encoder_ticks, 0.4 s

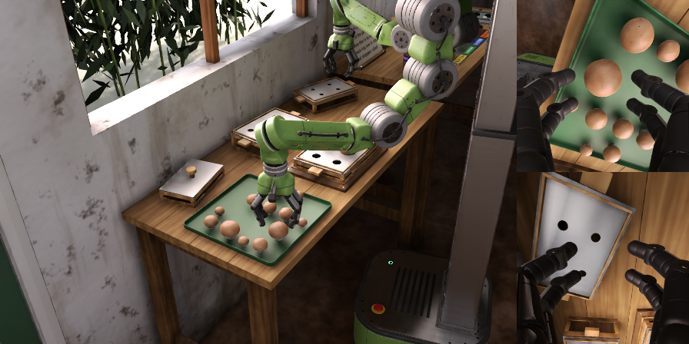R joints 30 -23 81 47 131 133 -64, 428 -397 131, 0 0 -100, -97 26 0, 54, tips 18 -35 146, 18 35 146, -18 34 146, -18 -35 146. L joints 43 -10 48 68 130 135 -82, 378 471 72, 0 -1 -100, 98 20 0, 60, tips 19 38 146, 18 -38 147, -18 -38 147, -18 37 147. Torso joints 745. Base. Camera -37 1559 960, 33 -78 -54, -93 -36 -5
2390,1790,2969,2580,3539,3564,1318,54,18,-35,146,18,35,146,-18,34,146,-18,-35,146,2537,1931,2593,2825,3528,3583,1117,60,19,38,146,18,-38,147,-18,-38,147,-18,37,147,745,0,0,2048

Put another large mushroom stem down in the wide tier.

2390,1790,2969,2580,3539,3564,1318,54,18,-34,146,18,34,146,-18,35,146,-18,-34,146,2535,1941,2548,2833,3565,3525,1157,51,19,35,146,18,-34,147,-18,-34,147,-18,32,147,745,0,0,2048
